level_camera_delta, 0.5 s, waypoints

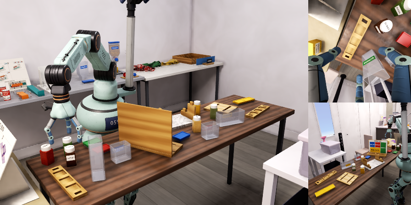R -356 470 1020, 0 100 0, 79 0 61, 102, tips 0 -59 147, 51 30 146, -51 29 147. Base. Camera 1470, -1 31 95, 100 2 0

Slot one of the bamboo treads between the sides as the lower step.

R490644489500496501501t500500500i500500500m500500500
